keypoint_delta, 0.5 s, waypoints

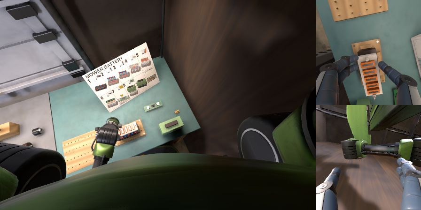R 229 519 -60, 3 -99 -13, 9 13 -99, 126, tips 0 -75 146, 12 74 147, -12 74 147. L -235 821 164, -9 100 -2, -11 1 99, 45, tips 0 32 146, 12 -31 147, -12 -30 146. Base. Head -7 68. Camera 1794, 0 93 37, 100 0 0

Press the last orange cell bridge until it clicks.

R500500500t500500500i500500500m500500500 L510491474499501499500500499t500500500i500500500m500499500 E500500
